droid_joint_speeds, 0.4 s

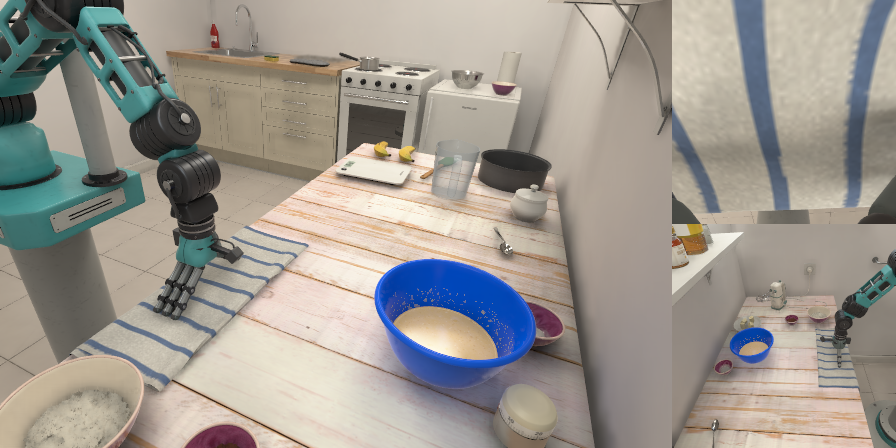R joints -88 56 95 1 28 88, 37 523 -9, 1 1 -100, 100 -1 1, 106, tips 0 -94 98, 19 94 101, 0 94 101, -19 94 101. Camera 470 960 461, -81 -34 -48, -41 91 5

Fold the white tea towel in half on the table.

[0.00, 0.10, -0.30, 0.00, 0.19, 0.00, 0.00, 0.000, 0.000, 0.000, 0.000, 0.000, 0.000, 0.000, 0.000, 0.000, 0.000, -0.003, 0.000]
